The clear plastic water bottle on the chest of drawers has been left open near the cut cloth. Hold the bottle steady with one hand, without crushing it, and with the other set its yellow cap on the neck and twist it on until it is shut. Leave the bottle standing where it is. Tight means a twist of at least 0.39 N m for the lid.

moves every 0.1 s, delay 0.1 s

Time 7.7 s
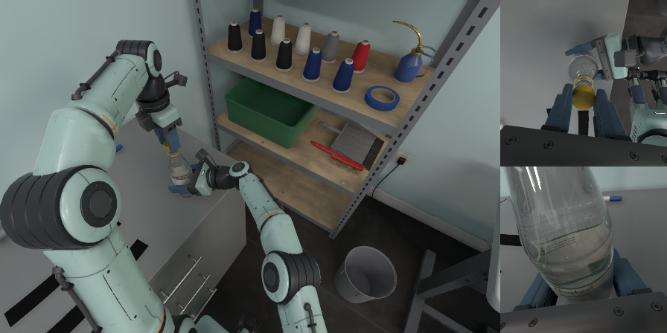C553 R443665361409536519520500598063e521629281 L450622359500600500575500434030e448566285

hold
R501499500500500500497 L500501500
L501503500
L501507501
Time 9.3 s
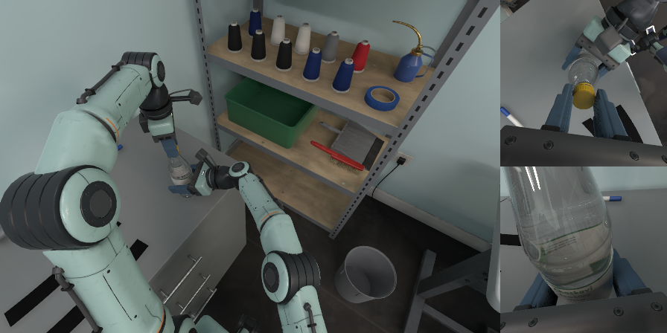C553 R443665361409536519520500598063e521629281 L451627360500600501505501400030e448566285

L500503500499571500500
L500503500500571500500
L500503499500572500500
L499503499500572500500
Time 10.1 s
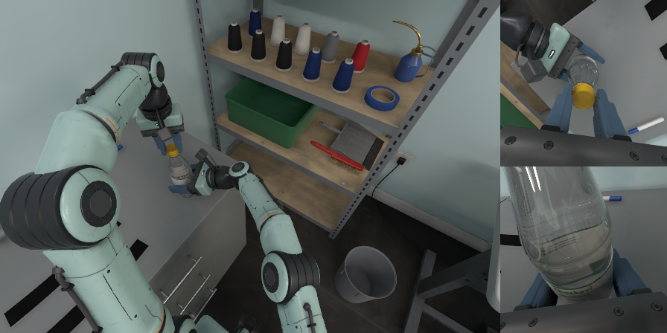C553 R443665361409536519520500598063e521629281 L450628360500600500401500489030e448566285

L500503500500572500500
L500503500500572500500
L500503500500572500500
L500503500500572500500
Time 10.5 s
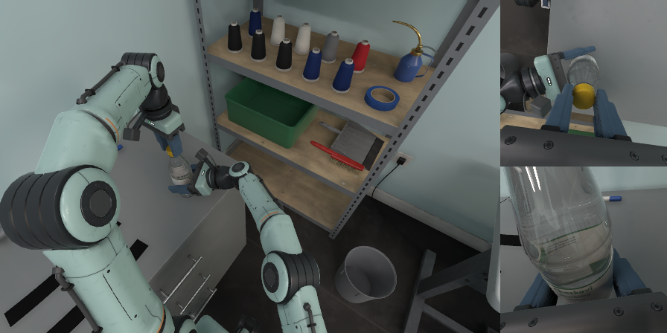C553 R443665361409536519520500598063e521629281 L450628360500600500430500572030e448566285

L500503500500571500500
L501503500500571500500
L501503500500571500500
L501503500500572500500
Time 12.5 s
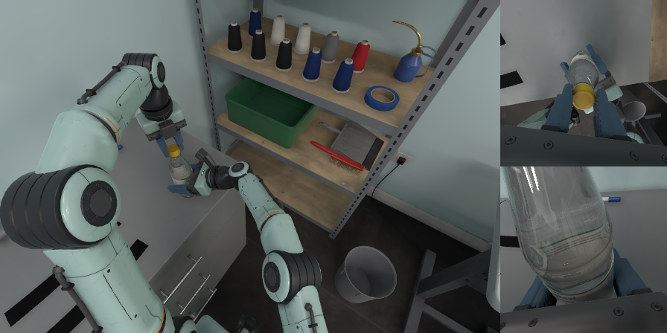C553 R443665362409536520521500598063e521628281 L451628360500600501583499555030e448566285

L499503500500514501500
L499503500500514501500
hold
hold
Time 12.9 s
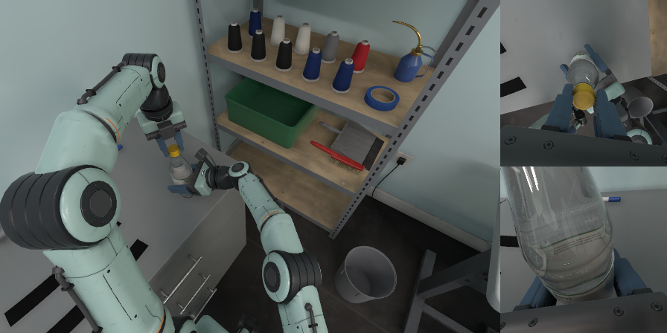C553 R443665362409536520521500598063e521628281 L451628360500600501589499546030e448566285

hold
hold
L499504500499502501490
L499505500499503501500
L499505500499508501500
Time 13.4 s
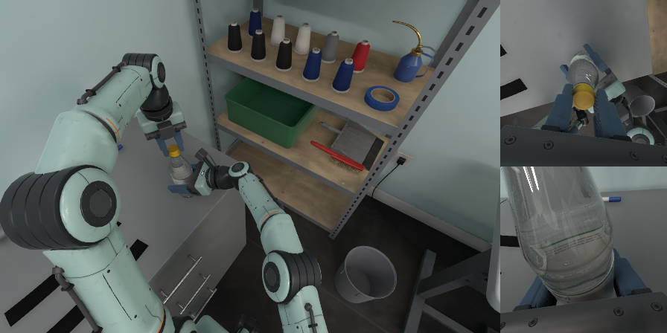C553 R443665362409536520521500598063e521628281 L451628360500600501590499544030e448566285

L499506500500514501500
L498506500500513501500
R500501500500500500497
L498506500499504501500
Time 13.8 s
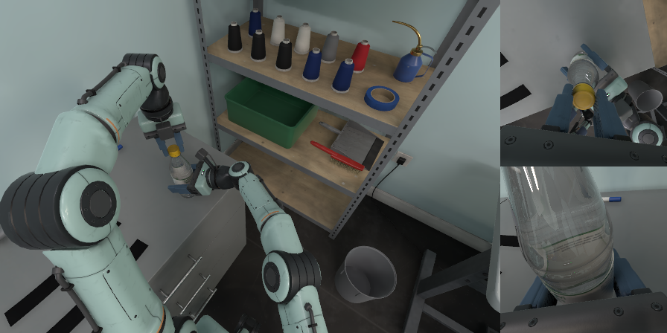C553 R443665362409536519521500598062e521628281 L451628360500600501594499534030e448566285

R500501500500500500497
R500501500500499500500
hold
hold
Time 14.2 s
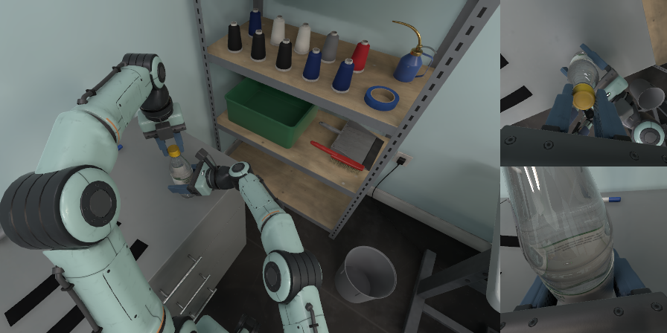C553 R443665362409535520521500598062e521627281 L451628360501600501595499532030e448566285

hold
R500501500500500500532 L498504501
L498502501
L498501501
L498500500500498501500
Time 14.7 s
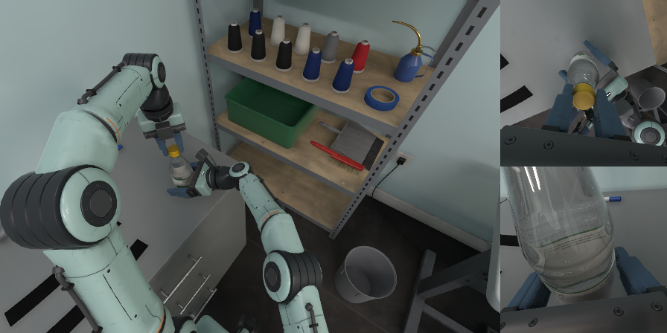C553 R443665361409535520521500598094e521628281 L451628360500600500595499532030e448566285

L498500500500489501500
L498500500500477501500
L499500500499461500500
L499500500499452500500
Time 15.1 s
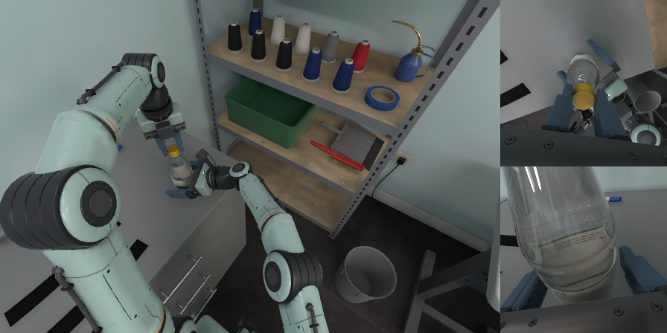C553 R443665361409535520521500598094e521627281 L451628360500600501591499541030e448566285

L500500500499461500500
hold
L500500499499492501500
hold
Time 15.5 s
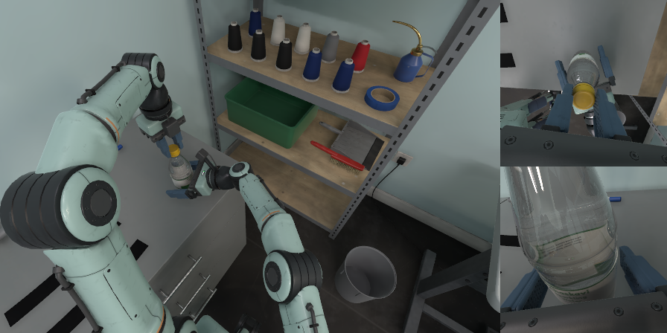C553 R443665361409535520521500598094e522627281 L451628360500600500564499577030e448566285

hold
hold
hold
hold
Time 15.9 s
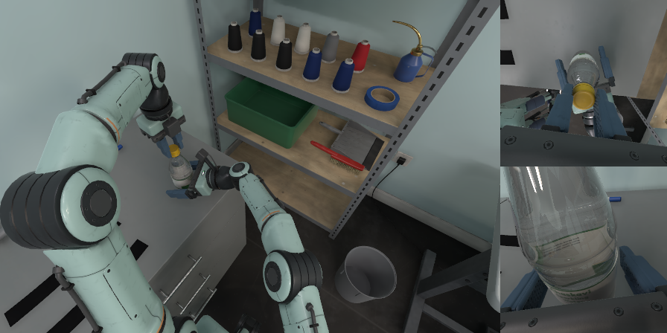C553 R443665361409535519521500598094e521627281 L451628360500600500564500577030e448566285

hold
R500501500
hold
hold
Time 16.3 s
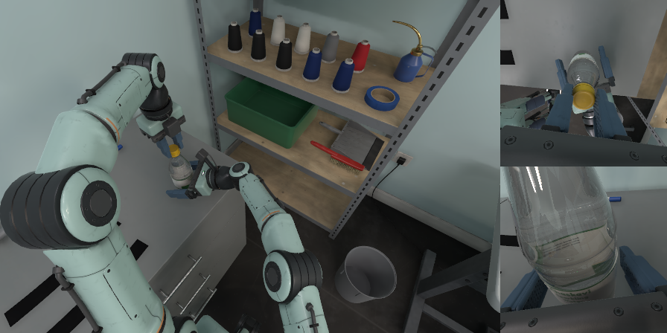C553 R443665361409535519521500598094e521628281 L451628360500600500564500577030e448566285

L500500500499500500524
hold
hold
L500500500
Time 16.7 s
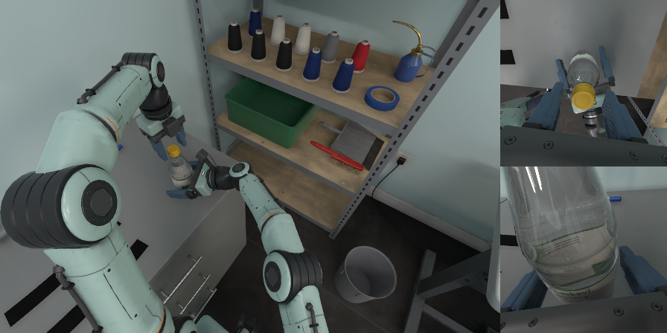C553 R443665361409535520521500598094e522628281 L451628360500600500564500577054e448566285

R502499500 L500498500
R505499499 L500494500
R512497497 L500487500
R520496496 L500479500
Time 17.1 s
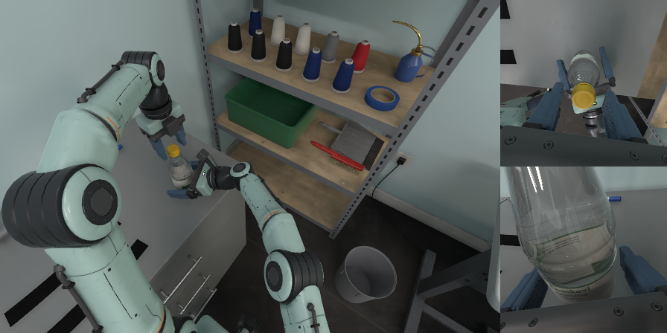C553 R444665361409535519521500598094e522627281 L451627360500600499564500577054e448566285

R529494494 L501471495
R536492492 L502465488
R542489491 L503466477
R544486490 L504472466
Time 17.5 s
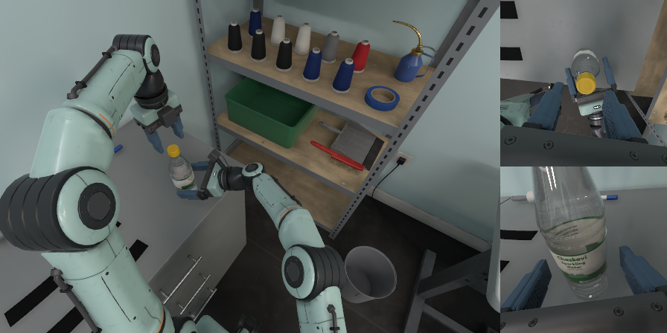C553 R455662359409535520521500598094e533618280 L451616357500600500564500577054e448565282

R542486491 L504480461
R536486492 L504486462
R528489494 L503490470
R520491496 L503494479
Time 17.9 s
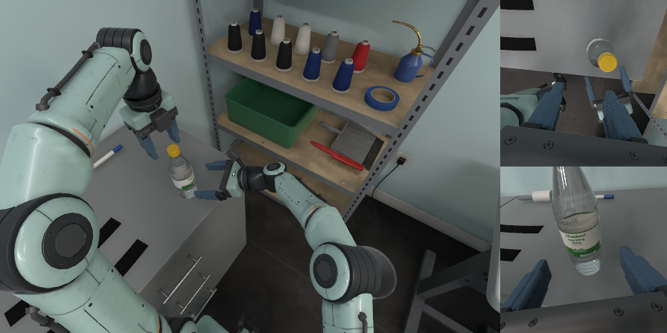C553 R467658356408535520521500598094e541612278 L452611346500600500564500577054e447561273

R513495498 L502496487
hold
R503499500 L500499497
hold
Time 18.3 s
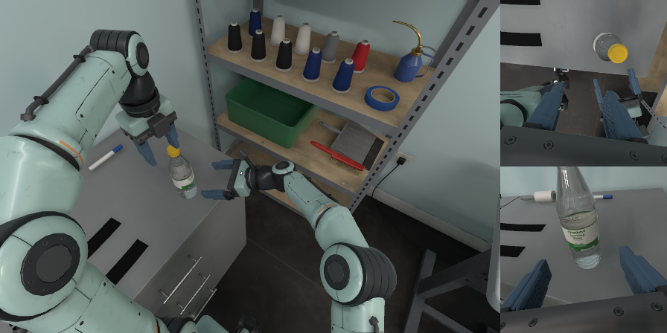C553 R471656355408535520521500598094e545609277 L453609341500600500564500577054e446560268

hold
hold
hold
hold
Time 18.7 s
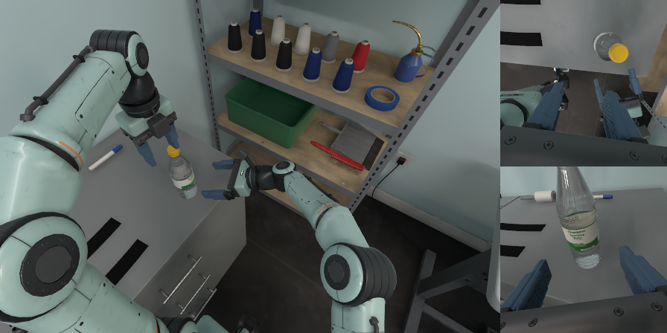C553 R471656355409535520521500598094e545609277 L453609341500600500564500577054e446560267

hold
hold
hold
hold
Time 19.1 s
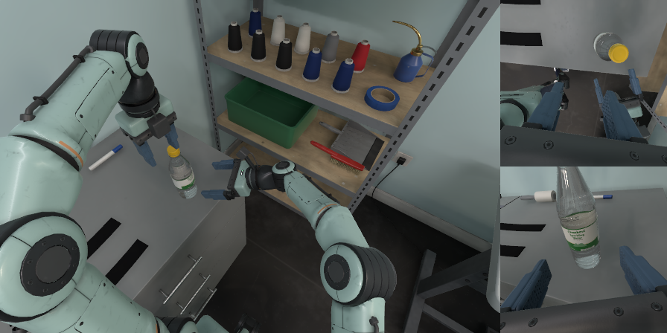C553 R471656355409535520521500598094e545609277 L453609341500600500564500577054e446560267

done
